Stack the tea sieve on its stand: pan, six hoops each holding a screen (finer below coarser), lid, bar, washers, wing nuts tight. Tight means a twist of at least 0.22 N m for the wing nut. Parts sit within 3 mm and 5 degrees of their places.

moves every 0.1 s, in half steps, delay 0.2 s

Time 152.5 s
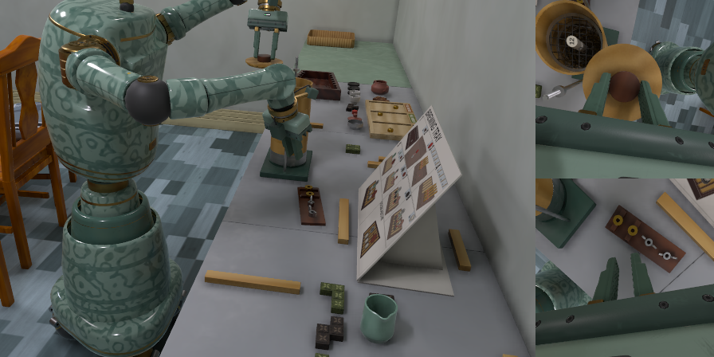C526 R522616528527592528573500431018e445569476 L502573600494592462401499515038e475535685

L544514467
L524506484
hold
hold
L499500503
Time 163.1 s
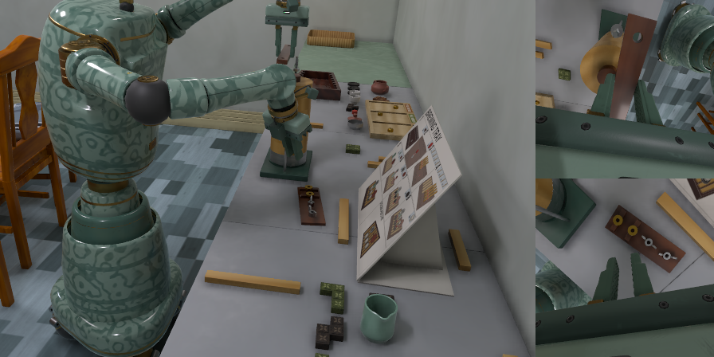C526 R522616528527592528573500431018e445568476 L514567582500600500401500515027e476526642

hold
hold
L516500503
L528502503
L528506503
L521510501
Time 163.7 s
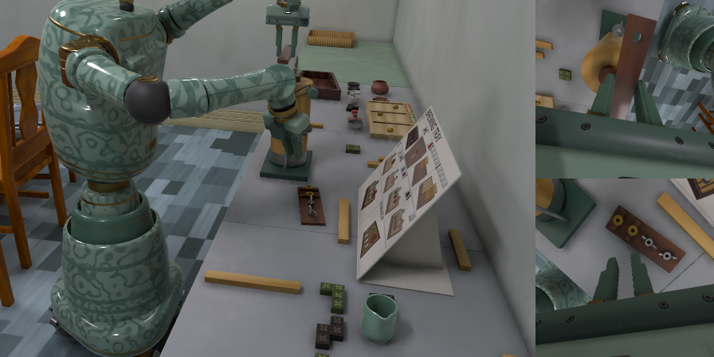C526 R522616528527592528573500431018e445568476 L516567583500600500401500515027e476526641

L511512503
L503514501
L500516500
L498514501
L498508501
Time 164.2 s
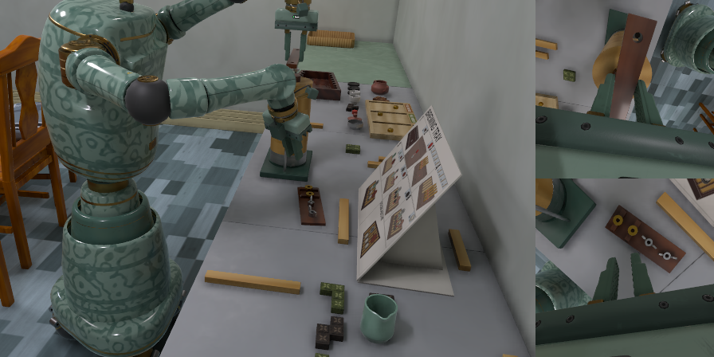C526 R522616528527592528573500431018e445568476 L521571583500600500401500515027e477529639

hold
hold
hold
L498502501
L498506501
L500510500
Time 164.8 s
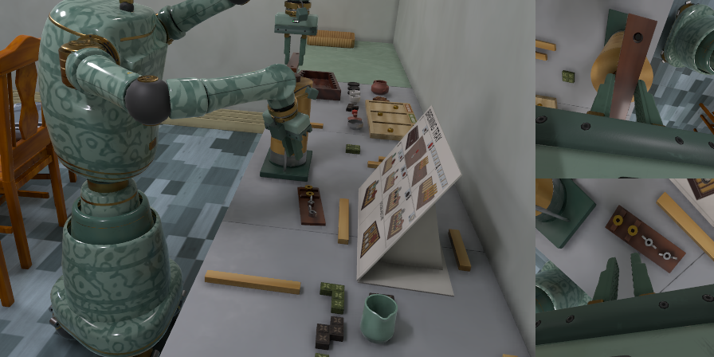C526 R522616528527592528573500431018e445568476 L521573583500600500401500515027e478530640

L500510500
L498510501
L498510501
L498510501
L498510501
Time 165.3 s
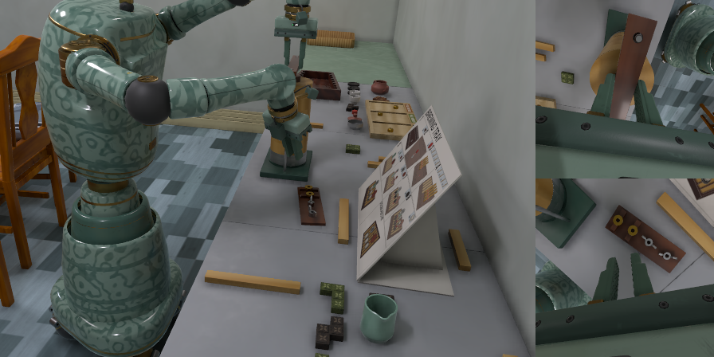C526 R522616528527592528573500431018e445568476 L521575583500600500401500515027e479531641

L501510502
L501510502500502500500
L498510501
L498510501
hold
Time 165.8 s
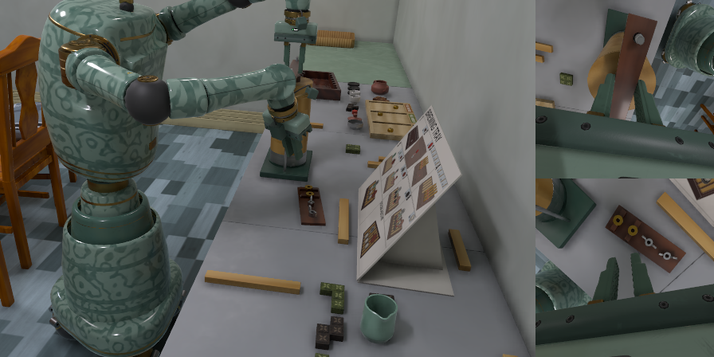C526 R522616528527592528573500431018e445568476 L521579583500600500401500515027e480532642

hold
hold
R505506509500508500511 L498500501500500500511
R512514517500516500500 L498496501
R516522524500526500500 L500478500
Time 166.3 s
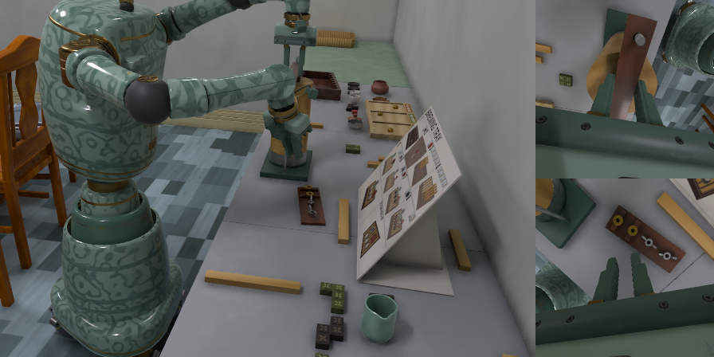C526 R522616528527592528573500431018e445568476 L521580583500600500401500516027e480533642

R518524528500534500500 L501456504
R517524526500538500500 L506442525
R518522524500538500500 L513436553
R518522524500536500500 L520444580494498500500
R516522524497536499500 L523460596488498502500
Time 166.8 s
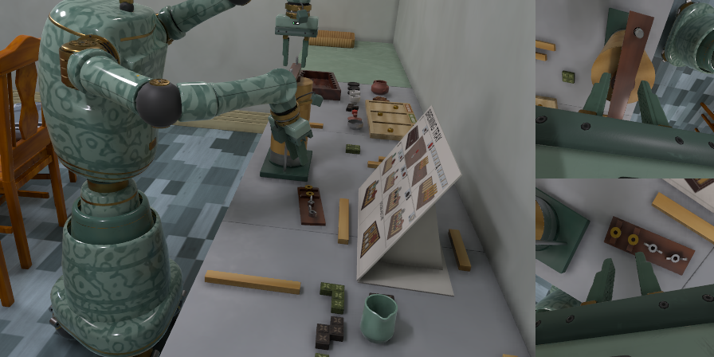C526 R526622534533592521554500416029e449571480 L521573585500600500401500516038e478529641

R516522524497538499500 L523484604480500504500
R516522522500538500500 L525504601475500506500
R518524524500536500500 L528532592470498505500
R518526524500534500500 L529558577470498505500
R514524523500528500500 L528582554472498505500
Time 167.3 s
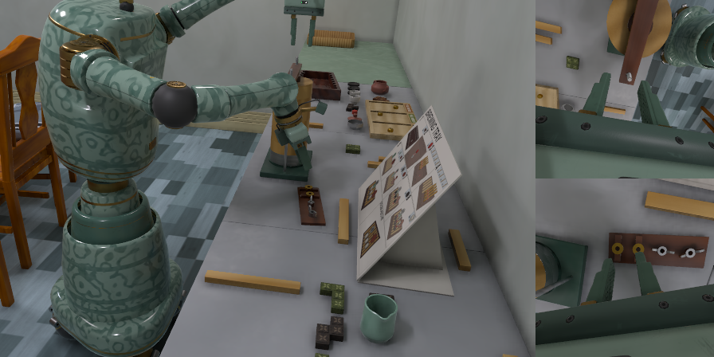C526 R531628540538592509522500403029e456574488 L528565609498599487401500515038e477528664

R510518518499520498500 L521590533476500504500
R505508509499512498500 L511580515482500502500
L504558505488500502500
R497498499500500500500 L499530498
L497510499
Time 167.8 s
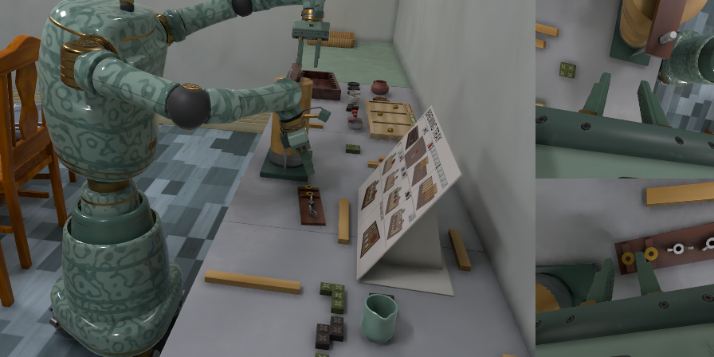C526 R534634545539592500500500400029e460577495 L534585622495593464401500514038e479545685

hold
L498498501
R500500500
R499514498
R499532498
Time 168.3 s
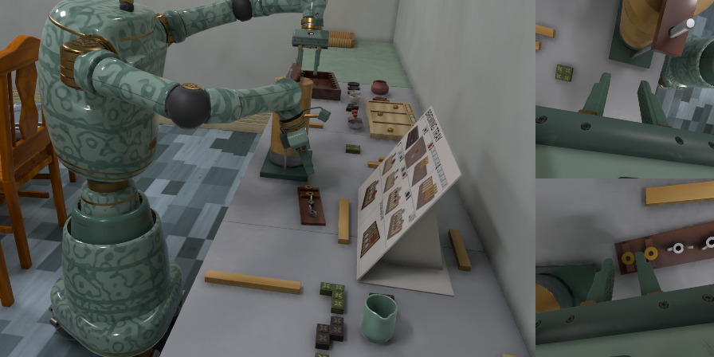C526 R534634545539592500500500400029e460577495 L534589622495592462401500513038e480548686

R499546498
R500550500
R500542500
R498528501
R498514501
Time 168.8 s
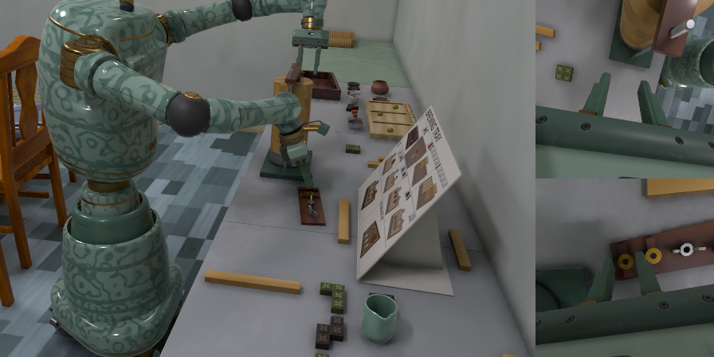C526 R535644545539592500500500400029e460582496 L534589622495592462401500513038e480548686

hold
hold
R499498498500500500471
hold
hold
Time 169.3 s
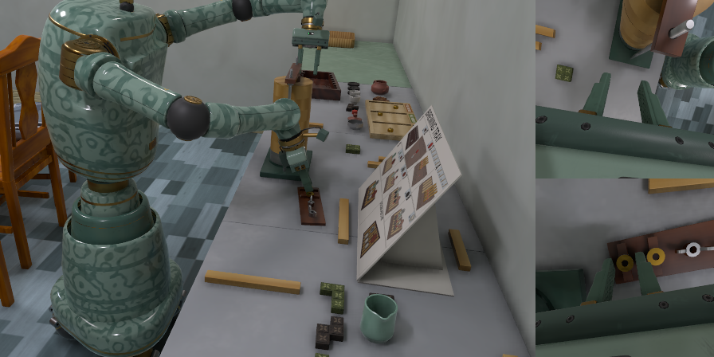C526 R535647545539592500500500400029e460584497 L534589622495592462401500513038e480548686

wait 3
R498478501
R498452501
R500422500
R498402501
R496390501
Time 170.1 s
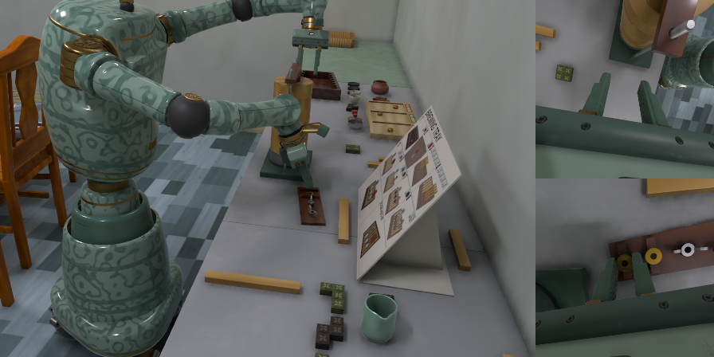C526 R535642544539592500500500400021e460582496 L534589622495592462401500513038e480548686

R494388500498498501500
R492388501498488501500
R488388502501478502500
R479390500501470502500
R469392502500468500500
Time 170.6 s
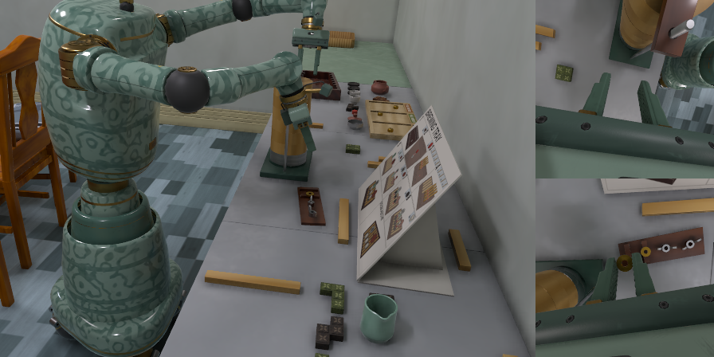C526 R533614545539592501504500400021e460566494 L534589622495592462401500513038e480548686

R463394508500464500500
R456398514501464502500
R455402529501464502500
R458408545500464500500
R462424565500466500500
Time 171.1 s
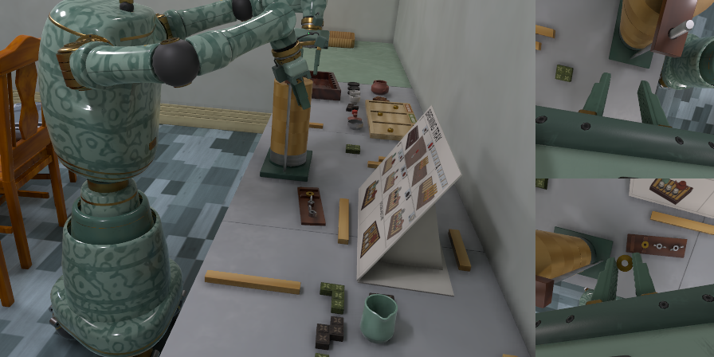C526 R525586546537592513533500406021e455552489 L534589622495592462401500513038e480548686

R466440576500472500500
R474464569501480502500
R482484554503486501500
R491496530
hold
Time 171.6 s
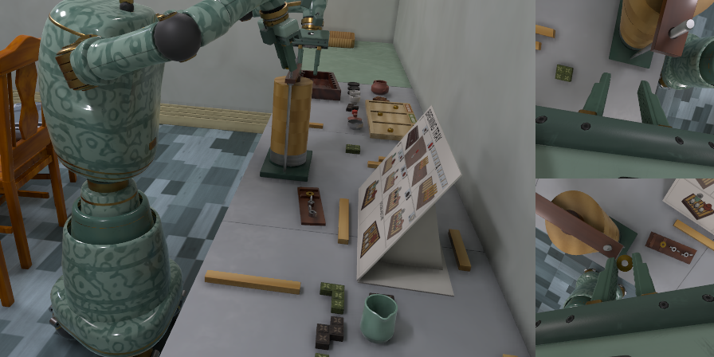C526 R516568562532592522557500418021e456541496 L534589622495592462401500513038e480548686

hold
hold
R501500502
R504500505
R506502506
R508502506
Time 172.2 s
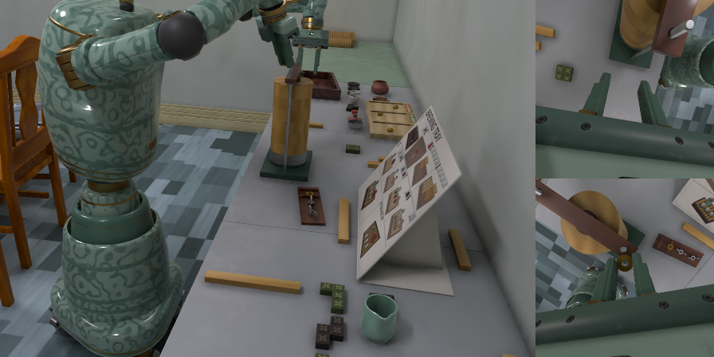C526 R515568566531592524560501420021e458541498 L534589622495592462401500513038e480548686

R508502506
R506504506499500498500
R506506506
R504508505
R504508505
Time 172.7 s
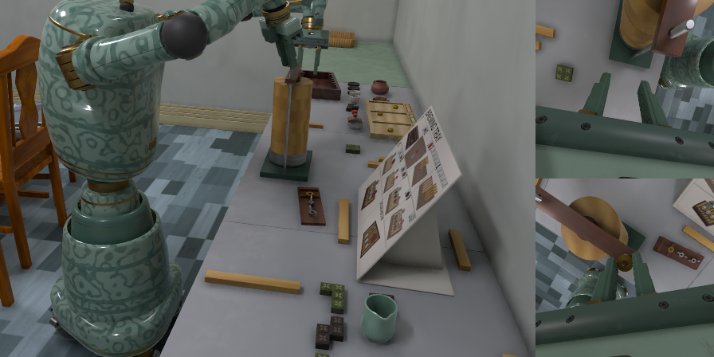C526 R517569568531592523560500420021e459542500 L534589622495592462401500513038e480548686

R501510504
R500510500
R497510499
R497510499
R498510501
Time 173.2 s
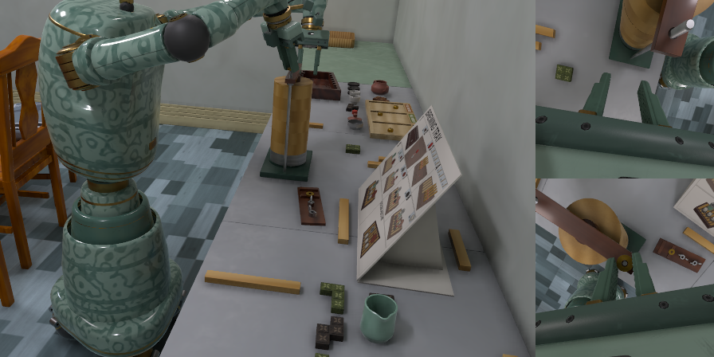C526 R518572569531592523560500420021e460543501 L534589622495592462401500513038e480548686

R498510501
R498510501
R498510501
R498508501
hold
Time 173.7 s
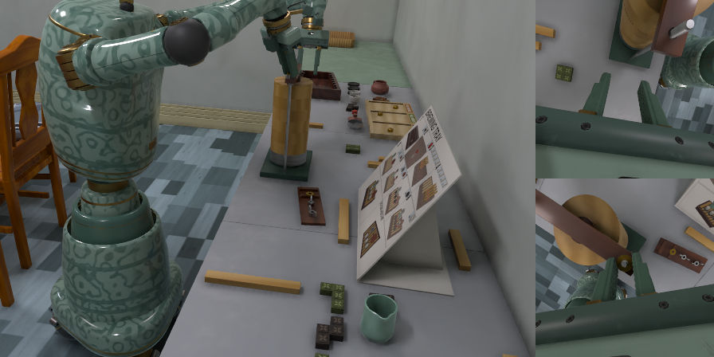C526 R518575569531592523560500420021e460545500 L534589622495592462401500513038e480548686

hold
R499500498500500500510
R499500498500500500509
hold
hold
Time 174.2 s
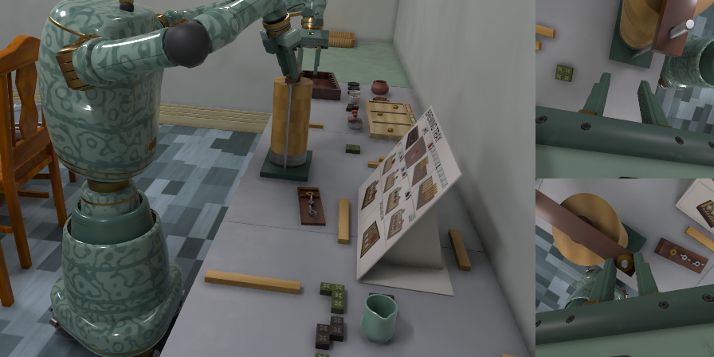C526 R518576569531592523560500420031e460545500 L534589622495592462401500513038e480548686

R498488501
R498466501
R497452497
R495454491
R488472468
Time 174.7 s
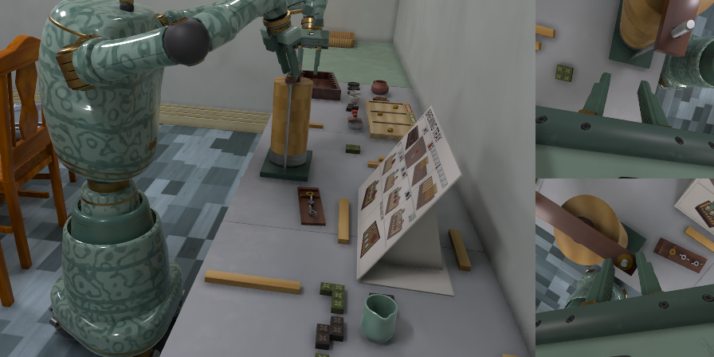C526 R518573568531592523560500420030e460544500 L534589622495592462401500513038e480548686

R476490438
R468510414
R468526401501500502500
R473542397499498503500
R480552399499496503500
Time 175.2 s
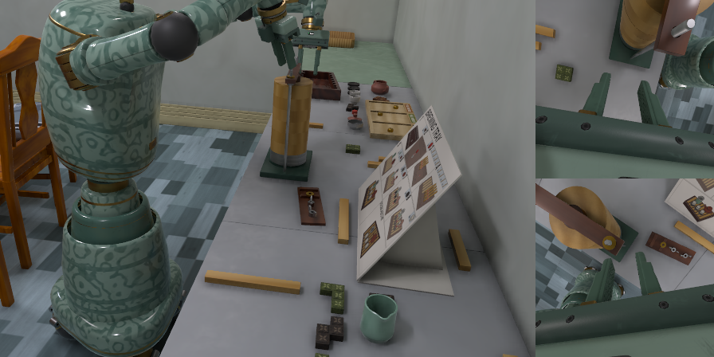C526 R514568557532592523560500420030e453542491 L534589622495592462401500513038e480548686

R485560402497492503500
R488564405497492505500
R489566407497490505500
R489566407497490503500
R489566407495488504500
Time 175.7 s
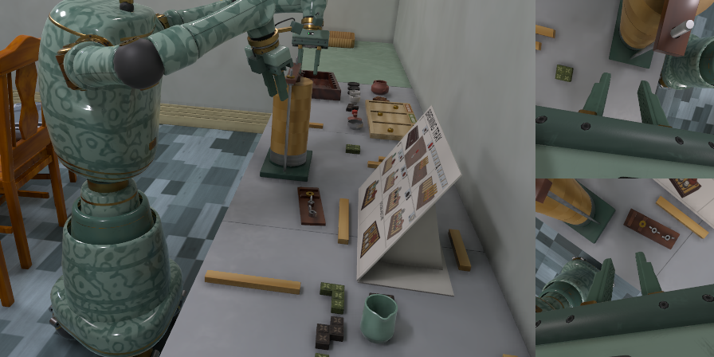C526 R509582530529593524563500423030e440552474 L534589622495592462401500513038e480548686

R488566405495488504500
R488564405496488506500
R488562405496488506500
R486562406495488504500
R486562404495488504500
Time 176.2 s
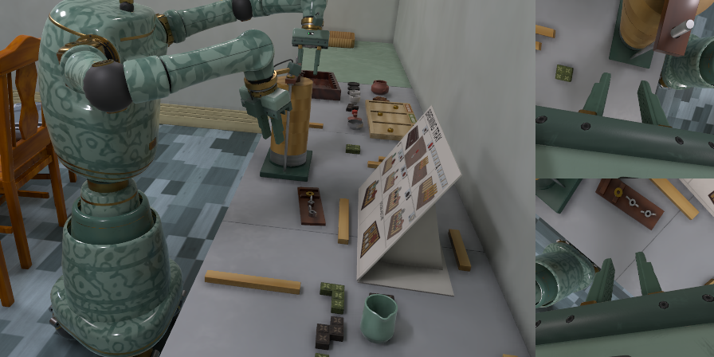C526 R507599505522595523571500430030e429560465 L534589622495592462401500513038e480548686

R486560404495488504500
R486560404494490502500
R486560404496490501500
R485558402496490501500
R487550414496492501500
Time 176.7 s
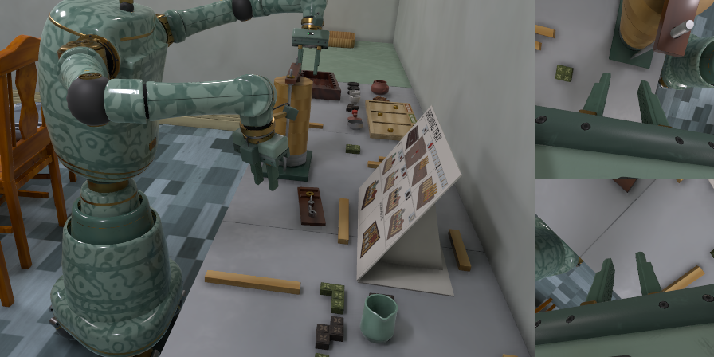C526 R503616480517596522578500438030e422565462 L534589622495592462401500513038e480548686

R492538435496496501500
R494522462
R497510484
hold
hold
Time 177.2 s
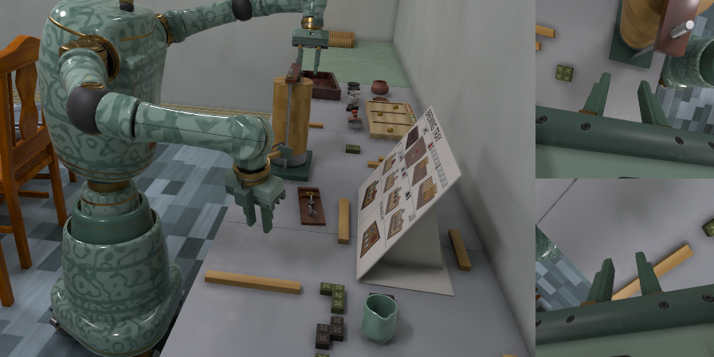C526 R501628460514597521582500443030e422569462 L534589622495592462401500513038e480548686

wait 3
R499498503500498500500
hold
R501498502500500500500
hold
hold
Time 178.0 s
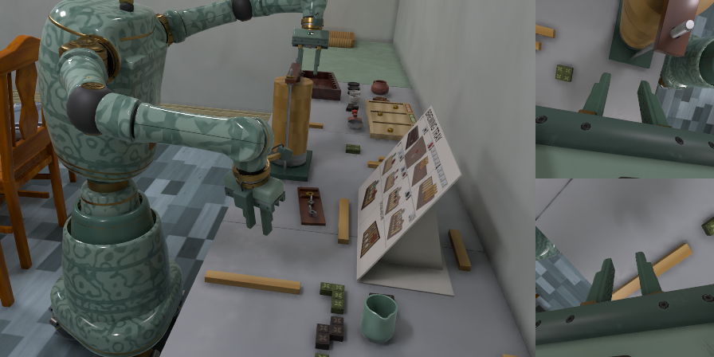C526 R501628460514597520582500443030e422569462 L534589622495592462401500513038e480548686

B500501501
B499505509
B497513525
B495521542
B493529556
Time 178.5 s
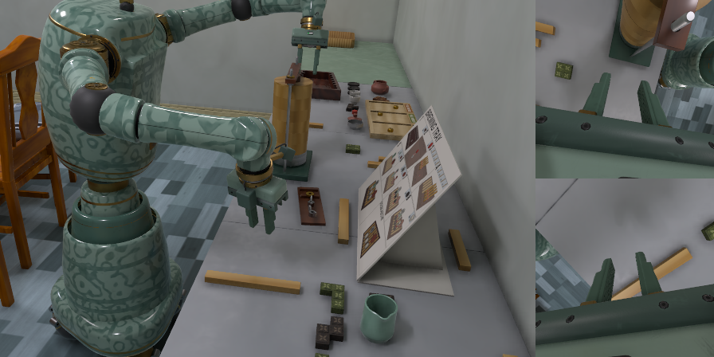C526 R503629463514597521583500444030e423569463 L533589625495592462401500512038e479548688

B492533565
B491535568
B492534565
B493530558
B494523546
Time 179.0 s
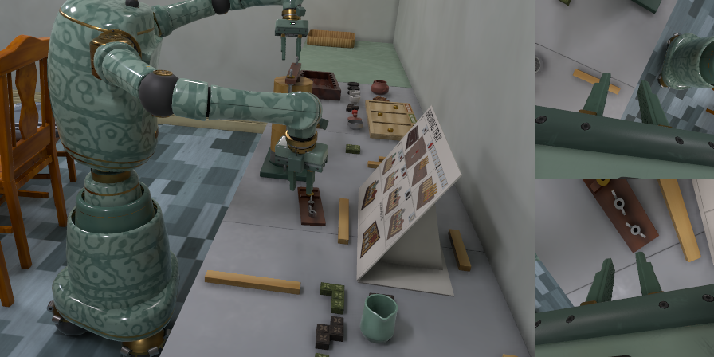C526 R527628510509597523593500464030e448569490 L521589676504592462401500490038e457548721

R499500496 B496515529
L498498494500500500500 B499506512
hold
hold
hold
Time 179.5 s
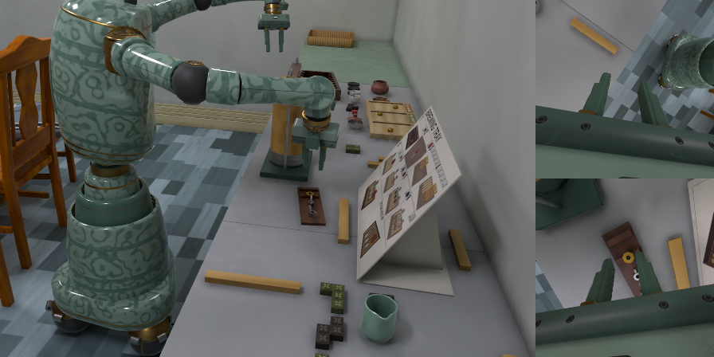C526 R535628537506597524597500475030e461569512 L510589701508592462402500478038e437548742

hold
hold
hold
hold
hold
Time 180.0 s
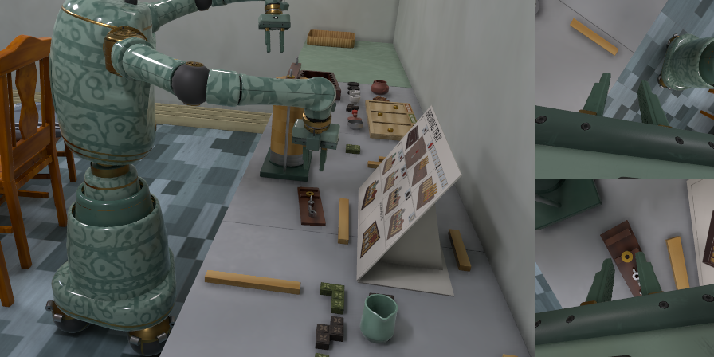C526 R535628537506597524597500475030e461569511 L510589700508592462402500478038e437548742

R497520499
R496546495
R496568495
R496572495
R496560499
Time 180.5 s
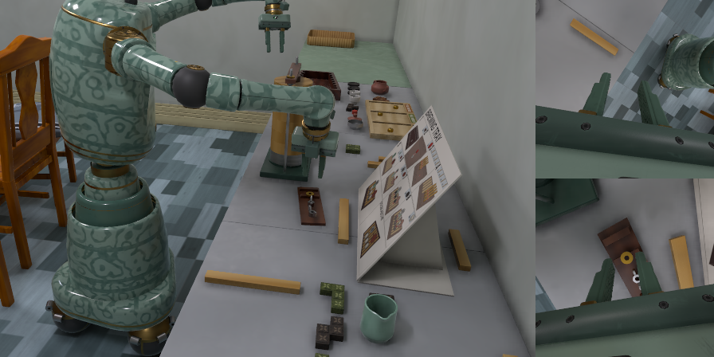C526 R535635536506597524597500475030e461571511 L510589700508592462402500478038e437548742

R497540499
R498518501
hold
hold
R499500498500500500470
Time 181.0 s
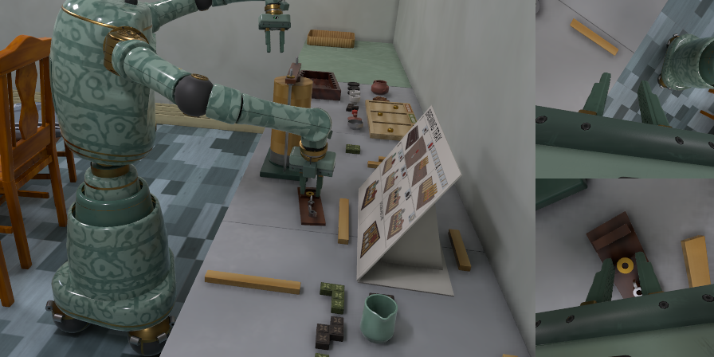C526 R535646536506597524597500475030e462576513 L510589700508592462402500478038e437548742

hold
hold
hold
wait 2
R498476501
R499450503
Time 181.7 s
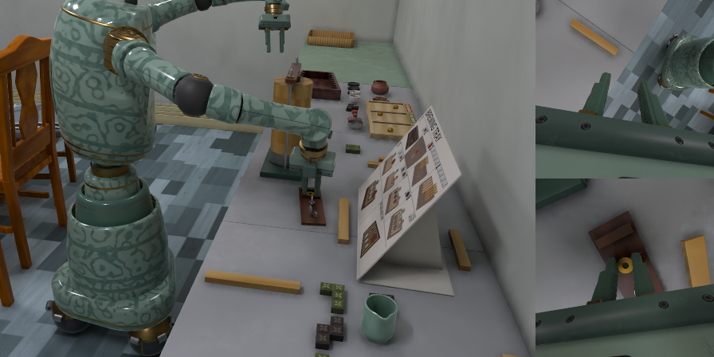C526 R535646536506597524597500475020e462576513 L510589700508592462402500478038e437548742

R501418510
R504400520
R507390534500498500500
R510392543500496500500
R510394549500496500500
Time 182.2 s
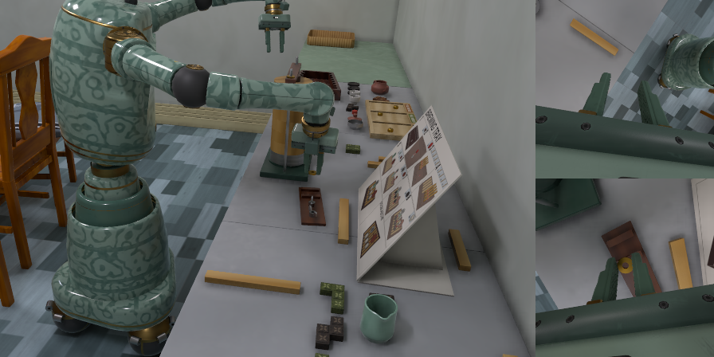C526 R535628539507597524597500475020e461571511 L510589700508592462402500478038e437548742

R511396553500496500500
R510398556500496500500
R508398558500494500500
R507400559
R505400561500496500500
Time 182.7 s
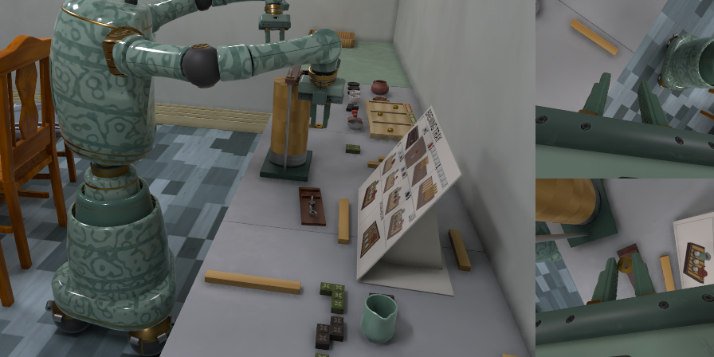C526 R538601552506597524598499478020e466560517 L510589700508592462402500478038e437548742

R503402562500496500500
R501406567500494500500
R491416576
R480430586500496500500
R468450595500496500500
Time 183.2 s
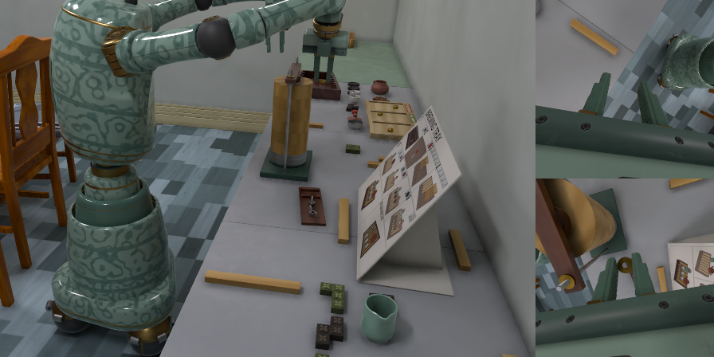C526 R539575569505597524599500483020e472547529 L510589700508592462402500478038e437548742

R459470602500496500500
R452488604
R450500598
R458504579
R470504556
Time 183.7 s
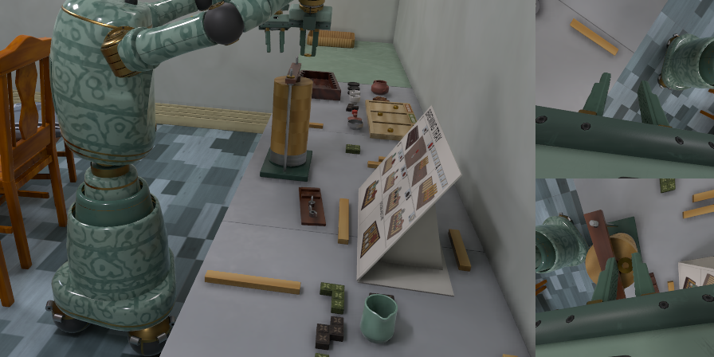C526 R529566595504597524599499485020e475541538 L510589700508592462402500478038e437548742

R484502528
hold
hold
hold
hold
